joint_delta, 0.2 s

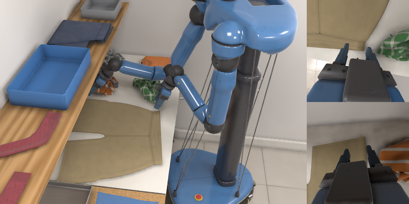R joints -1 16 95 -6 -69 8, 677 -225 854, 67 -8 -74, -12 -99 0, 54. L joints -60 -5 128 -18 -106 40, 317 -56 857, 40 -9 -91, -20 -98 0, 54. Torso joints 617. Base. Camera 581 1487 2083, -12 -78 -62, -99 14 2

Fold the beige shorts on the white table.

R499498505499498500500 L497498503498500502500 B514491510
